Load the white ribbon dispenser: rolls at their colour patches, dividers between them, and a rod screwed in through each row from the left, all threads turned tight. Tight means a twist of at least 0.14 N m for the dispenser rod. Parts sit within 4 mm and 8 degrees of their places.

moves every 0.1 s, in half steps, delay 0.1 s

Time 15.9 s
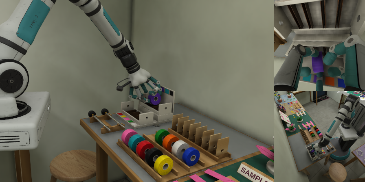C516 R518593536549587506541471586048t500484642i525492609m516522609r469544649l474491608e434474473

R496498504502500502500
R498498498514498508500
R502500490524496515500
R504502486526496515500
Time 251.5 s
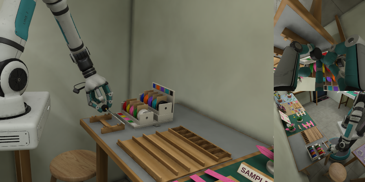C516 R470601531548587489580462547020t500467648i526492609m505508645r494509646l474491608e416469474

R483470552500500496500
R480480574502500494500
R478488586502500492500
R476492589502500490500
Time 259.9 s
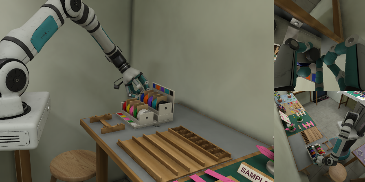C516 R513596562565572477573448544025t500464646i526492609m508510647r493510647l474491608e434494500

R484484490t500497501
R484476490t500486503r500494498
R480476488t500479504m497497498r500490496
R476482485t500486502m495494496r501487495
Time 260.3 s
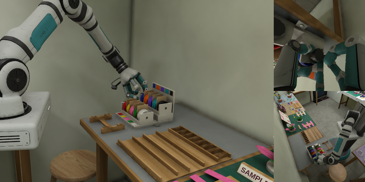C516 R511594560566572478573447544027t500466645i526492609m509513648r493513648l474491608e432491499

R480488490t500498500m494490494r502488495
R512480506t500506499m495488493r502495497
R541472523m498486493r501504502
R536486517t500504500m501495498r500509503
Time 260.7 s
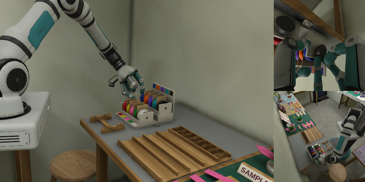C516 R509591560566572478573447544025t500455647i526492609m505508645r494500643l474491608e431489497

R510508502m501502502r500509504
R500520498t500505499m500505503r500506502
R504524500t500508498m500506503
R512520504t500510498
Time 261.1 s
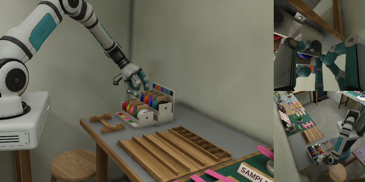C516 R513590562565572477573448544026t500457647i526492609m507505644r493508646l474491608e433492499

R512516504t500512497
R498518496t500514496
R482516488t500514496
R478502486
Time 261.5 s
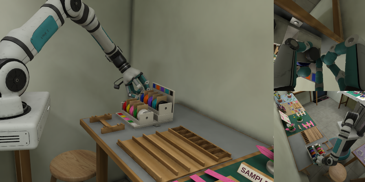C516 R514596562565572477573448543025t500462646i526492609m507509646r492510647l474491608e434494500

R482484490t500500499
R484476490t500489502r501494497
R480476488t500480504m498496498r502490495
R476482485t500485503m496493496r503488494
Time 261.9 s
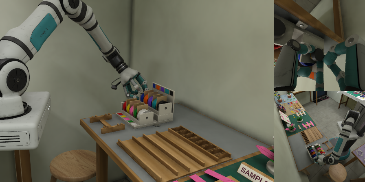C516 R511594560566572478573447544026t500467644i526492609m508513648r492513648l474491608e432491499

R480488488t500496501m496490494r503489494
R512480506t500504500m496487493r502495498
R542472521t500506500m498486493r500504502
R534486517m500494498r499508504
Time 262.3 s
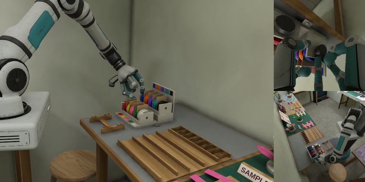C516 R509591560566572478573447544024t500455647i526492609m506508645r495501642l474491608e431489497

R508508502m500502501r499508504
R500520500t500505499m500506503r500505502
R504524502t500508498m500506503
R510520504t500510497
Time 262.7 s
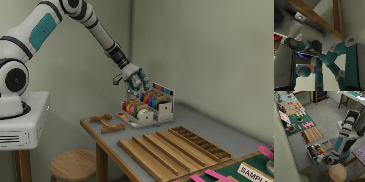C516 R513591562565572477573448544026t500457647i526492609m507505645r493508646l474491608e433492499

R512516504t500513496m500503501
R498518496t500515495
R482516488t500515495
R478500486
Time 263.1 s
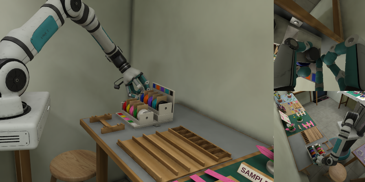C516 R514596562565572477573448544025t500462645i526492609m508509647r493509647l474491608e434494500

R482486490t500501501
R490486494t500490504r500495498
Rt500481506m497497498r500491496
R496496496m495494497r500487495
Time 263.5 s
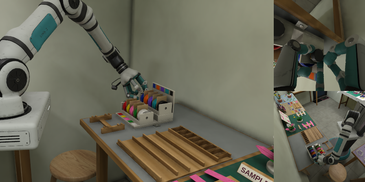C516 R511595561566572478573447544026t500468645i526492609m509512648r493514648l474491608e433492499

Rt500495501m494492496r500485493
R494496494t500504498m494491495r501485493
R488492492
R480486488
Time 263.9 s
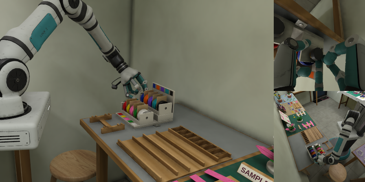C516 R511595561566572478573447544032t500454648i526492609m507510647r491510647l474491608e433491499

R474488483t500502500m502500500r504503500
R478490484m503500500r505509502
R510482502m504497499r501515506
R541472523m503492497r500506502
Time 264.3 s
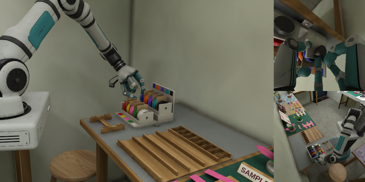C516 R508592559566572478573447544029t500459647i526492609m508515649r494507645l474491608e431488496

R536486519m499496498r499500500
R508508502m498499499r500496499
R500520498t500505499m497501500
R504524500t500507498
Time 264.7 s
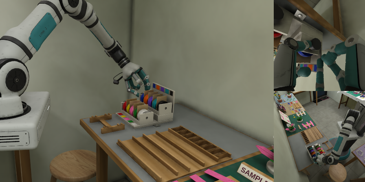C516 R513589562565572477573448544030t500457647i526492609m509508646r493512647l474491608e433491498

R512522504t500509497m499501501r500499499
R512518504t500511496
R498518496t500514496
R480516486t500514496
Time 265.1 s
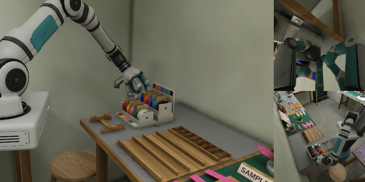C516 R514594562565572477573448544029t500457647i526492609m508509647r493510647l474491608e435494500

R476502485t500511497
R482484490t500501500r500499500
R484476490t500490504m498499499r500493498
R480476488t500481505m496497497r500489497
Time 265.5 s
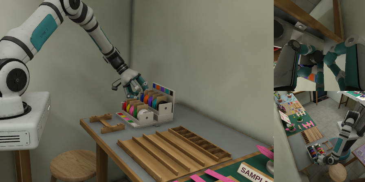C516 R512596561566572478573447544024t500470643i526492609m509512648r493514648l474491608e433492499

R476482485t500484504m495495496r501487495
R480486488t500495501m495492495r502488494
R512480504t500504499m497489494r503493495
R542474521m498486493r501504501
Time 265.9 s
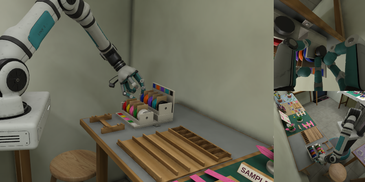C516 R508592559566572478573447543031t500453648i526492609m506514648r493502644l474491608e431488496

R534486519t500504499m501495498r500509504
R508506504m501502502
R500518498t500507498m500506503r500506503
R504524500t500509498r500503501
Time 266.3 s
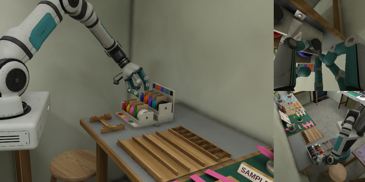C516 R513589562565572477573448544025t500456647i526492609m507504644r493507646l474491608e433491498

R510522504t500512497
R512518504t500513496m500502501
R498518496t500515496
R482516488t500515495
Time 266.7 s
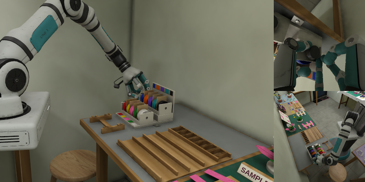C516 R514595562565572477573448544027t500459646i526492609m507509646r492510647l474491608e435494500

R478500488t500511497
R482484490t500500501
R484476490t500489504r501495497
R480474488t500480504m498497498r502491495
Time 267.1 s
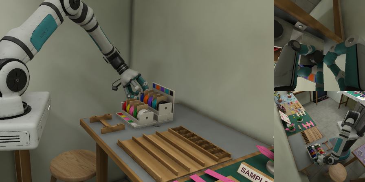C516 R512596560566572478573447544024t500470644i526492609m508512648r492514648l474491608e433492499

R476480485t500482503m496494496r502488494
R478486488t500495500m496491495r503489495
R512480506t500504499m496488494r501495499
R542474521t500507499m498486493r500504502
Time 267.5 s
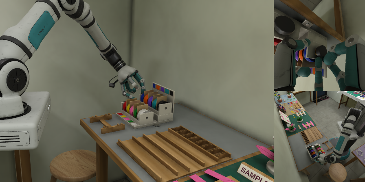C516 R508592558566572478573447543032t500452648i526492609m507514648r494503643l474491608e431488496

R536486517m500495498r499508504
R510506502m500502501
R500518498t500506499m500506503r500505502
R504524500t500509498
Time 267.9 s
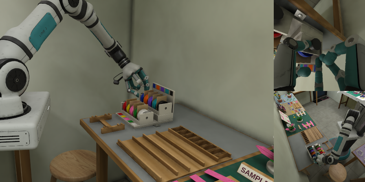C516 R513589562565572477573448544025t500456647i526492609m507503644r493506645l474491608e433491498

R510522504t500512498
R512518504t500514497m500502501
R498518496t500516496
R482514488t500515495
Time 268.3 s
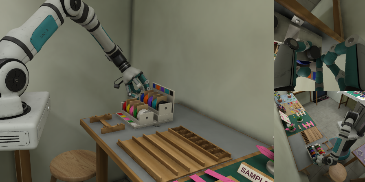C516 R514595562565572477573448544027t500459647i526492609m507509646r493510647l474491608e435494500

R478500488t500510496
R484484490t500499499
R490484492t500488502m499500499r500494498
Rt500481503m497498497r500490496
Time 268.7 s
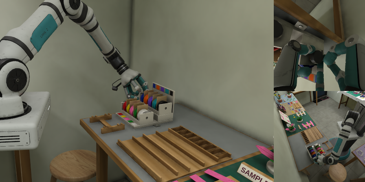C516 R512596560566572478573447544024t500470644i526492609m509511648r493514648l474491608e433492499

Rt500482503m496496496r500488495
Rt500495502m495494495r499487494
R494498496t500504500m495492495r500486494
R488492492
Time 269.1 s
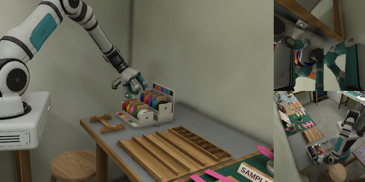C516 R512595560566572478573447544034t500451647i526492609m507511646r492511647l474491608e433491499

R480484488
R474486483
R478490486t500502500m503499502r504506501
R510482504m504495501r502512504
